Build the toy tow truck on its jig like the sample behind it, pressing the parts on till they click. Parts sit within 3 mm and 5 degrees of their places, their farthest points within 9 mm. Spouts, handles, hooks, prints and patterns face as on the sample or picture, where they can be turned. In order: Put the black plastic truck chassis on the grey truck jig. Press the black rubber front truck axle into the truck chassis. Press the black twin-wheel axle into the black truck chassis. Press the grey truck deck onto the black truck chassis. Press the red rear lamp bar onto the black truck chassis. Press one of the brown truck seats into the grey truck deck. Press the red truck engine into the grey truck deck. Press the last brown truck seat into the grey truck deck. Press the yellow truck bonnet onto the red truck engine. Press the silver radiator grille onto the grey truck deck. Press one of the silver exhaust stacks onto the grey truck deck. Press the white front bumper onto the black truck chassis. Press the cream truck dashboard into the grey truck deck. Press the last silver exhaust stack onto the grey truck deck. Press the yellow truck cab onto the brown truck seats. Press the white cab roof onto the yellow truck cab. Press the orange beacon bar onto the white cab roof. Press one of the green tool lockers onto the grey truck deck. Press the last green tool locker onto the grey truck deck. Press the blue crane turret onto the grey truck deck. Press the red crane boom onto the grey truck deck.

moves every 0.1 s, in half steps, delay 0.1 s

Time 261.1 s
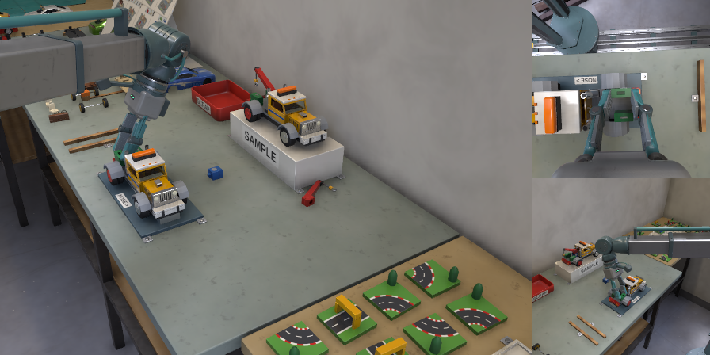C532 R427638498460588474446500584031e439584491

hold
R496508505
hold
R496506505
R495506506
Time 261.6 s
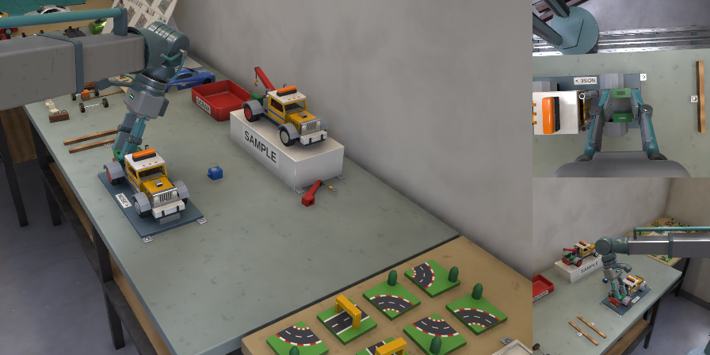C532 R427638499460588473446501584031e439584492

hold
R496506505
R497506505
hold
